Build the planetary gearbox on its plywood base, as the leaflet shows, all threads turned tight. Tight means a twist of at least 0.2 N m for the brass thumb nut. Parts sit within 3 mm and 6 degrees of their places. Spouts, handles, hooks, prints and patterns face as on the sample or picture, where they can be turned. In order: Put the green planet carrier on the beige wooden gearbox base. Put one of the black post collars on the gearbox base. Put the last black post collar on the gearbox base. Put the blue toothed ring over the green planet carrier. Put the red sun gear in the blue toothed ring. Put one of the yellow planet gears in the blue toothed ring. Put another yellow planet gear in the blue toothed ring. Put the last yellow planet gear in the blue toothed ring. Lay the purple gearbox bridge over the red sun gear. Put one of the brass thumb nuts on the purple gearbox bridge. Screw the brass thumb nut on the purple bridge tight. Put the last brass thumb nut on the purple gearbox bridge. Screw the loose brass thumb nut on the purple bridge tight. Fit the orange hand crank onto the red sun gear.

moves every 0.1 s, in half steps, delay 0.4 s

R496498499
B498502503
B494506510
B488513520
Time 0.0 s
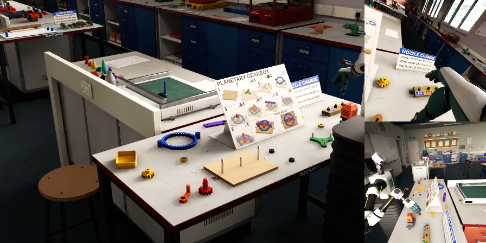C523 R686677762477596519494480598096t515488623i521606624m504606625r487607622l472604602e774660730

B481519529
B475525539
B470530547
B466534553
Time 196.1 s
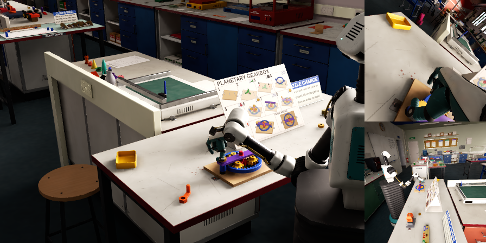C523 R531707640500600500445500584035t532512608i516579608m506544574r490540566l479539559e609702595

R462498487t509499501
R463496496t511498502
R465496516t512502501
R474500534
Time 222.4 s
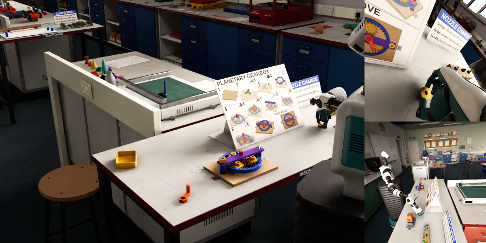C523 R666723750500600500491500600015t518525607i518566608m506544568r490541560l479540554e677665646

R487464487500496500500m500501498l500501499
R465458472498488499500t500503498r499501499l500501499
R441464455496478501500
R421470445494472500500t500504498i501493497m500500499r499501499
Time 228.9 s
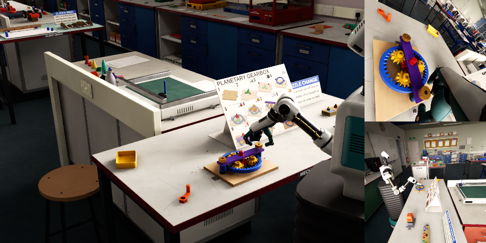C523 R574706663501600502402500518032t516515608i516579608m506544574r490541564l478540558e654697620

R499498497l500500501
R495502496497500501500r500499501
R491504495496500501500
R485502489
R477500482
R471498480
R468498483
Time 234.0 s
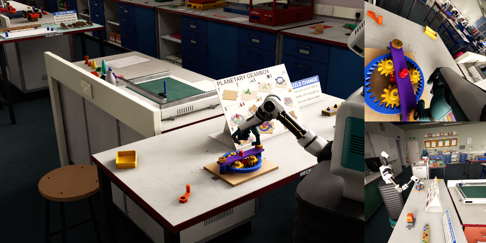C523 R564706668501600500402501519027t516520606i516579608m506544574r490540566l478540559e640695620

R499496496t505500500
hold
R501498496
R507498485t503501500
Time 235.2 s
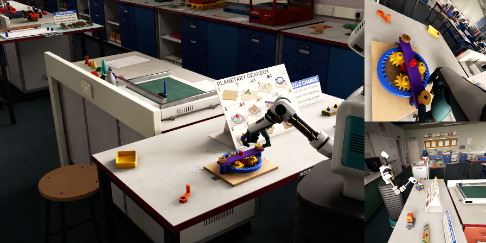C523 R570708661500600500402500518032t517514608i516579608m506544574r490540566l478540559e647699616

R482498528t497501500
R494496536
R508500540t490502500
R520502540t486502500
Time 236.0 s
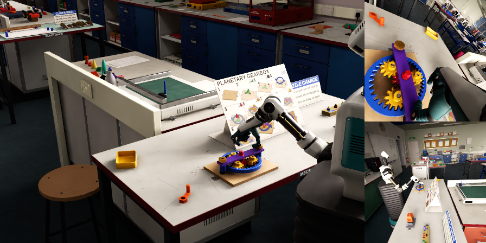C523 R563706667500600500402500519026t519520607i516579608m506544574r490540566l478540559e638696619

R518494466t504499500
R504496463t505500500
R492496466
R480496470t504501500
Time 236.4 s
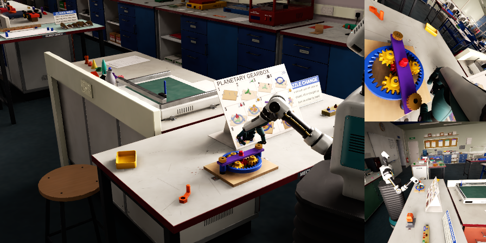C523 R570708669501600500402501518031t510515607i516579608m506544574r490540566l478540559e648696621

R470496477t504501500
R459496489t505502499
R456496500
R459498516t502505498
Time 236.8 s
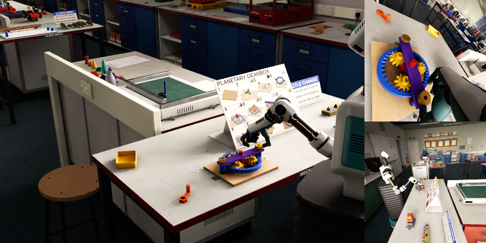C523 R570708661500600500402500518033t513513608i516579608m506544574r490540566l478540559e648699616

R474498529t498504499
R491498539
R507500542t493504499
R521506539t489503500
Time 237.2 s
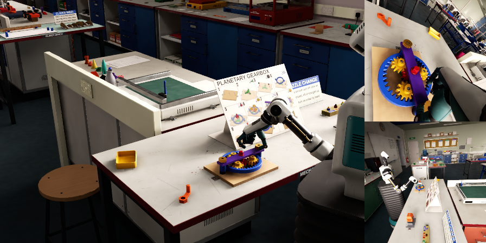C523 R563708661500600500402500518033t521514608i516579608m506544574r490540566l478540559e638699613

R530510529t488500500
R536512512t491497501
R536512499t492494501
R529510495t492489502
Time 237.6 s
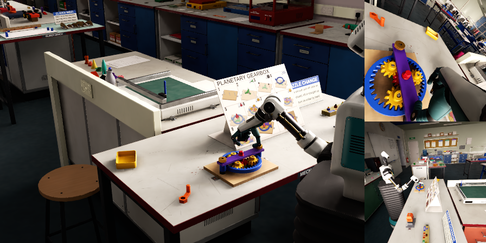C523 R562706666500600500402500519028t524519606i516579608m506544574r490540566l478540559e639696619

Rt492484503
Rt495482503
R511512499t496479502
R513512500t497477502
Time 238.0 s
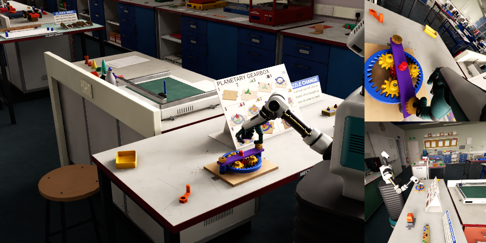C523 R568706668500600500402500518020t515527605i516579608m506544574r490540566l478540559e646695622

R515506501t498476501
R513500500t499478499
R510502501t501483498
R505494504t504505499
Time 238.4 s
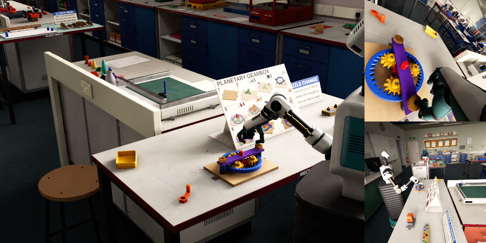C523 R568705668500600500402500518025t512522608i516579608m506544574r490540566l478540559e646695622

R509496499t505511499
R515500492t504512499
R516504482
R515504473
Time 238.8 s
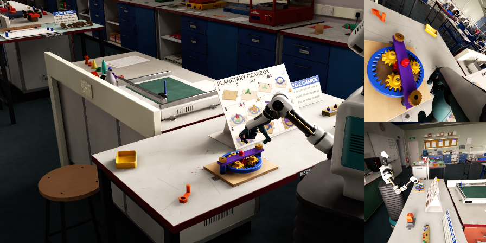C523 R571706669501600500402501518046t511501609i516579608m506544574r490540566l478540559e649695623

R509502478t500501500
Rt500501500
hold
hold
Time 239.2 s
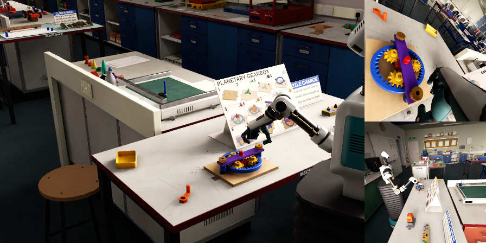C523 R573707667500600500402500518033t516514608i516579608m506544574r490540566l478540559e654695622

hold
R500498494500486500500t501504499i501496500
R499498489500472500500t500502500i500498500
R499496489500464500500t500504500i501496499m500500498r500500498l501500499
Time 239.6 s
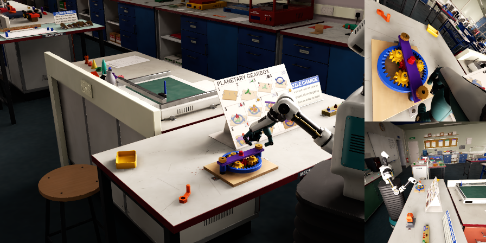C523 R574707665500600500402500518032t516515608i516579608m506544574r490540566l478540559e655696622

R499496489500466500500t500502499i500499499m499500500r500501500l500499500
R499496491500478500500t500504498i500496498m500500499r500500499
Rt500500499i500499500m500500501r500500501
Rt500502500i500497500
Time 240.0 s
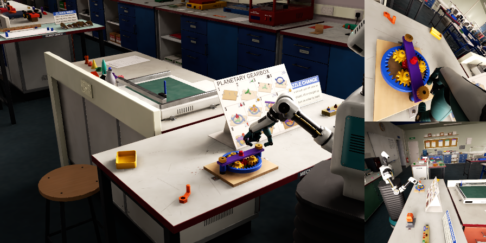C523 R574707664500600500400500505028t516517607i516576608m506544574r490540566l478540559e655694624

Rt500499501i500501501
Rt501503500i501496500
Rt501503500i501495501
Rt501505500
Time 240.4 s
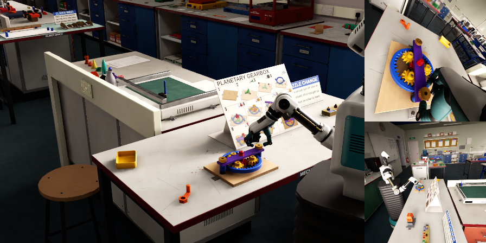C523 R574707663500600500400500492023t516520606i517573607m506544574r490540566l478539559e655693625

Ri500495500
Rt500503500i500495500
R499498497t500498500i500499500
Rt500506497i501492496m500500499r500500499l501501499
Rt501514494i503485492m500500497r500500497l501501498
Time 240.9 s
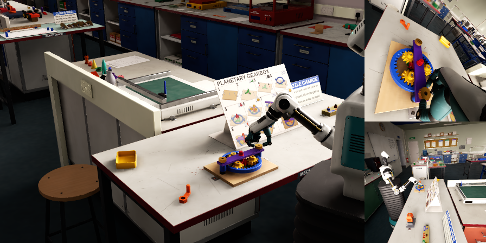C523 R574707663500600500400500492017t517524607i517568608m506544574r490540566l478539559e655693626

Rt502521492i504481489l501501497
Rt502520492m500500497r500500497
Rt502520492i504481490m500500497r500500497l501500498
Rt502521491i504480489m500500497r500500497l500500498
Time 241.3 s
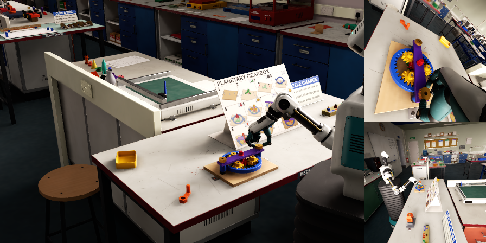C523 R574707663500600500400500492016t517524606i517566607m506544573r490540565l479539559e655693625

Rt502522490i504479488m500500497r500500497l500500498
Rt502519492i504481490m500500497r500500497l500500498
R499498497499512502500t501515494i503485493m500500497l500501498
R501498498499526502500t501512495i502487494m500500497r500501497l500501498
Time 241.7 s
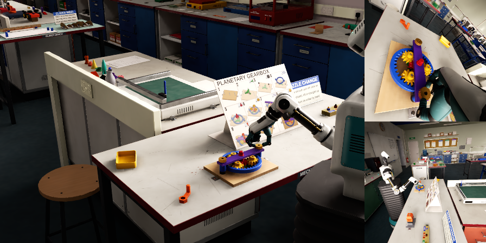C523 R574707663501600500400501492015t517525607i517566608m506544569r490540561l479540555e655693625

R499498496500534500500t501514494i501485493m500500497l500501498
R499498497502536501500t503516493i502483491l500501498
R499498496502534501500t504518492i503481490m500501498r499501499
R499498497500534500500t506520491i503480489
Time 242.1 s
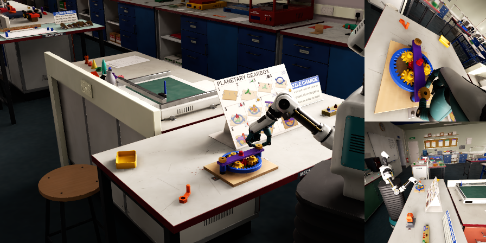C523 R574707663500600500400500500015t516525607i519566608m506544565r490540558l479541553e656694624

R499500496500534500500t506521490i501479488r499502499
R501498492500534500500t506521490
R499498496501536498500t508521490
R501500498500534500500
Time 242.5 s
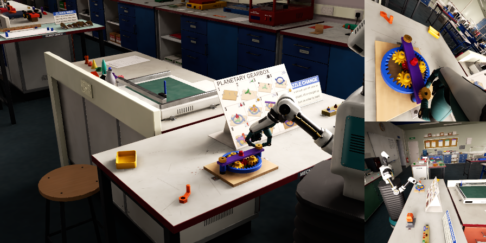C523 R574707664500600500403500525014t514526607i524565608m506545563r490541556l478542551e654698619

R501500498500526500500
R501500498500518500500t511521489i502479487
R501500498501514498500
R501500498501514498500
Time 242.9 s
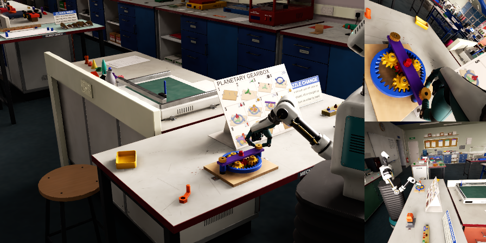C523 R574707663500600500412500547014t511527607i520566609m506545562r490543556l478542551e648701611

R501498498500496500500
R501498498499492502500
Rt512521489
hold
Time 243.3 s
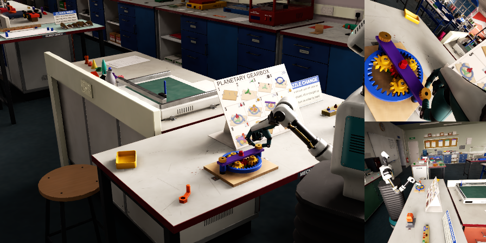C523 R574707663500600500416500555014t511527607i519566609m506545562r490543556l478542551e645702608

hold
R500500500501498498500t508514494i502486493
R502502501501496498500t501502499i500497499
R502502501502496501500t499498500i500502500
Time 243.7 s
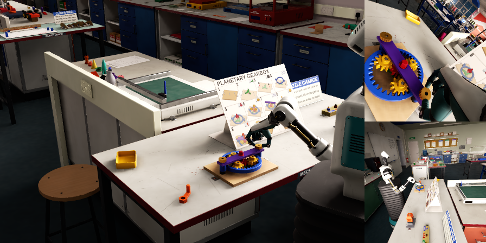C523 R574707663500600500414500552014t512526607i518566609m506545562r490543556l478542551e647702610

R502502501502496501500t498496501i499504500
Rt499492501i499509500m500500502r500499501l500499501
Rt502493500i498508499m500499506r501497503
Rt504498499i499504499m500499508r500500505l501498505
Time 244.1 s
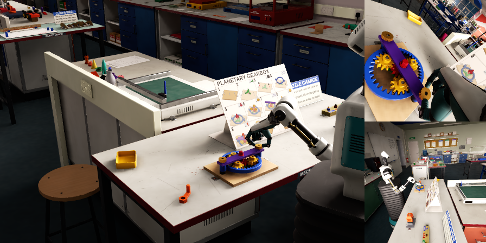C523 R574707663500600500413500549015t512526607i518567609m506545562r490543556l478542551e648702611

R497494497500500500500t504501499i499500499m500499507r500499504l501499504
Rt503502499m500500506r500500507
R499496497i500499500r500499505l501499503
R499496497i500499500r500500504
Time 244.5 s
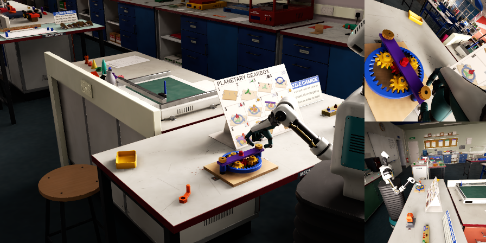C523 R574707663500600500412500548026t514519607i517575608m506544569r490541559l478540554e649701611

R501480498m500500501r500500502l501499503
R499462497l500500502
R499456497
R499460497
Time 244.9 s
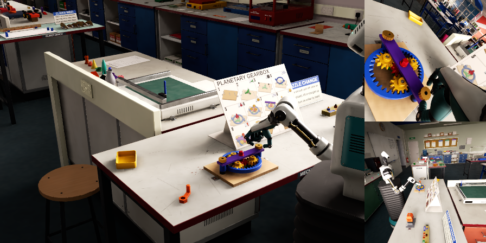C523 R574707663500600500412500548024t516521606i516574608m506544574r490540565l479539557e648701611

R501474498
hold
hold
hold
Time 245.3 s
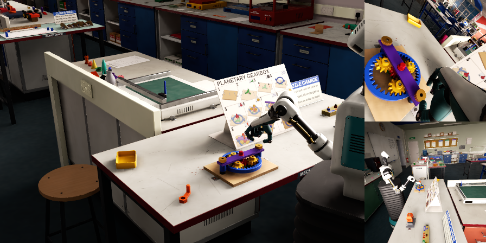C523 R574699663500600500412500548023t516521606i516574608m506543574r490540566l479539559e646700614

Rt500499501i500501502m500500501
Rt501495509i500508511m499501512
Rt502485516i501520517m498514535
Rt500474516i505527514m499537547
Rt499474508i507522505m501558537
Ri506510500m502545517
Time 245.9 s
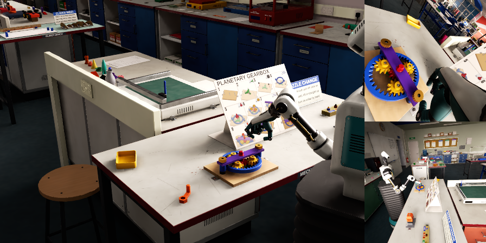C523 R574699663500600500412500548024t516520607i516574609m506543575r490540566l479539559e646699615

Rt498492499i503503499m502527502
Rm500512499
Rm500507500
Rt500499500
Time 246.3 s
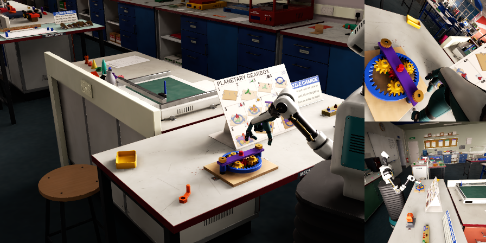C523 R574699663500600500412500548088t516493624i522604625m505587625r490540566l479539559e646699615

hold
R497494497502498501500t500516501i500485501m500488500
R490488499508496503500t500512501
R482480503513492504500t500514501i500487500m500489500
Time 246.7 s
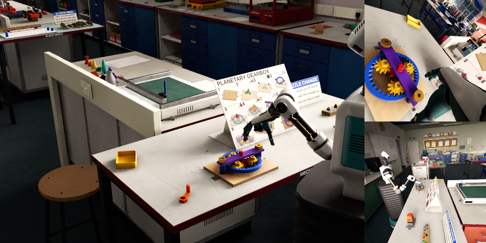C523 R574699663500600500412500548096t515488623i523605624m506606625r490540566l479539559e646699615

R475476504520490504500i501489500m500488500
R470472507523488506500t500503499i501488500m500488500
R468468508527486509500t500502498i500488500m500488500
R468468508526486511500t500508499i500495500m500489500
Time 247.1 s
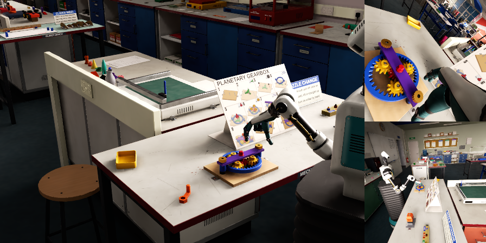C523 R572697664498600505411496545078t515500626i523591625m506595625r490540566l479539559e643699614

R470470507524488510500t500510500i500496500m500495500
R475474506520490509500t500511500m500495500
R480478504516492509500t500503500i500496500m500497499
R487486502511494506500t500503500i500499500m500498500
